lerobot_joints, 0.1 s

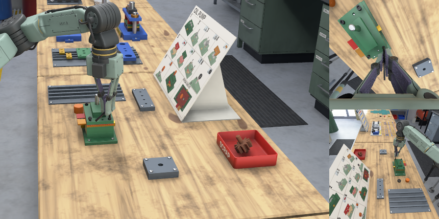R joints -51 108 68 105 -111 -105 66, 669 -40 106, 4 1 -100, 80 -59 3, 4. Torso joints 559. Base. Camera 388 -1304 668, 31 86 -40, 95 -32 4
{"j1.pos": -51.0, "j2.pos": 107.7, "j3.pos": 67.5, "j4.pos": 105.1, "j5.pos": -111.4, "j6.pos": -104.9, "j7.pos": 66.1, "grip.pos": 3, "t1.pos": 559.4, "forward.pos": 0.0, "left.pos": 0.0, "turn_left.pos": 0.0}

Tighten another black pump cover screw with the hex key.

{"j1.pos": -51.0, "j2.pos": 106.5, "j3.pos": 66.7, "j4.pos": 105.4, "j5.pos": -110.9, "j6.pos": -105.8, "j7.pos": 71.8, "grip.pos": 0, "t1.pos": 559.5, "forward.pos": 0.0, "left.pos": 0.0, "turn_left.pos": 0.0}
